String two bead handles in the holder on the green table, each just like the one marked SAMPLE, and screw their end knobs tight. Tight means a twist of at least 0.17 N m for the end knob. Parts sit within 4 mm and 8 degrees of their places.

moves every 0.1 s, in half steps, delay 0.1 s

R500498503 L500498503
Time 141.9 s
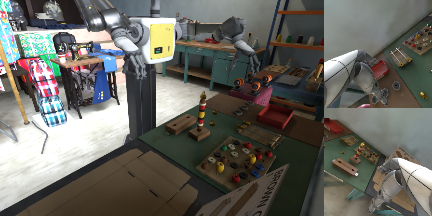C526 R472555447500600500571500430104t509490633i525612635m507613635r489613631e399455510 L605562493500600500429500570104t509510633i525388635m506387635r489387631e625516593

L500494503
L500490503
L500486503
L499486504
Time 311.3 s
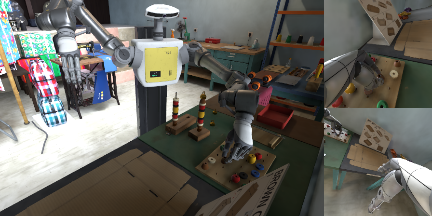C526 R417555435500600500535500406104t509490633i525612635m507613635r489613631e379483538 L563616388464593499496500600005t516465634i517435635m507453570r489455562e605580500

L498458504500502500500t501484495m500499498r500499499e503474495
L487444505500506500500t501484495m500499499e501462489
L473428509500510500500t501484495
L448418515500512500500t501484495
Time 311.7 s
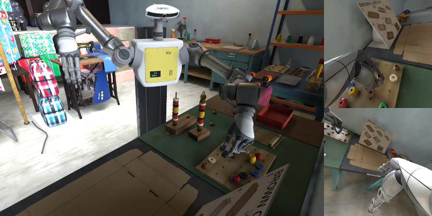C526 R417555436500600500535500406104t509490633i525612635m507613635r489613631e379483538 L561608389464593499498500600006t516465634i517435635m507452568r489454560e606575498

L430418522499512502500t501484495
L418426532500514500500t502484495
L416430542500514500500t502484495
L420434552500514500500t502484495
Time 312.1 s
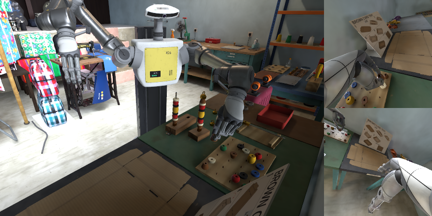C526 R416555436500600500535500406104t509490633i525612635m507613635r489613631e379483538 L548592393464593502507500600006t516465634i517435635m507452568r489454560e605568496

L429432561502514501500t502484495
L439434573502516501500t502484495
L450434582502516501500t502484495
L463438591502516501500t502484495e524474514
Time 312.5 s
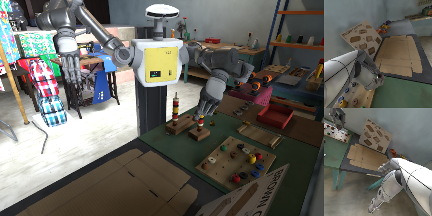C526 R417555436500600500535500406104t509490633i525612635m507613635r489613631e379483538 L533579405465594506517500599006t516465634i517435635m507452568r489454560e605563495

L475438599502514501500t502484495e531474519
L488446605502514501500t502484495e540478528
L498454606502514501500t502484495
L499472599502514501500t502483495
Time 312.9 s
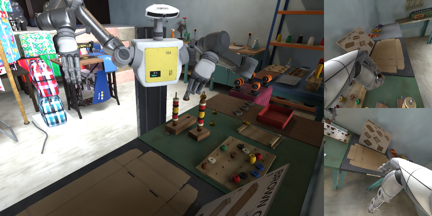C526 R417555436500600500535500406104t509490633i525612635m507613635r489613631e379483538 L527567424466594508526501596006t516465634i517435635m507452568r489454560e611558499

L493488583502512501500t502483495
L487506556504510502500
L485512531
L491510514502504501500
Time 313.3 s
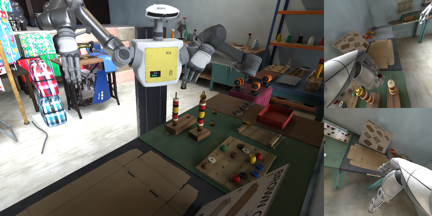C526 R417555436500600500535500406104t509490633i525612635m507613635r489613631e379483538 L525564441466594511534501594005t516465634i517435635m507452568r489454560e617557504

hold
hold
hold
hold
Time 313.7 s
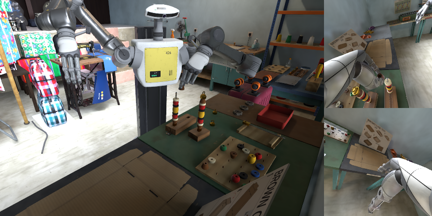C526 R417555436500600500535500406104t509490633i525612635m507613635r489613631e379483538 L524565442466593512535500594005t516465634i517435635m507452568r489454560e617558504

hold
L491500505
L483500507
L475504510
L474508512
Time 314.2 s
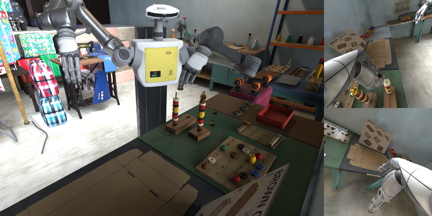C526 R417555436500600500535500406104t509490633i525612635m507613635r489613631e379483538 L522565443466593513535500593005t516465634i517435635m507452568r489454560e616558503

L482512509
L495512506
L501506503
hold
